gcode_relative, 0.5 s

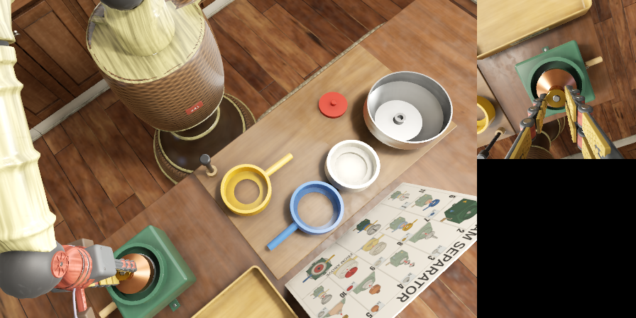R 567 -356 215, -1 0 -100, -24 -97 0, 30. Camera 764 -96 939, -34 10 -94, 54 83 -11

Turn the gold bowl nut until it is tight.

G91 G1 X-0.1 Y-0.1 Z0.0 A-0.2 B-0.1 C-1.5 S42.3
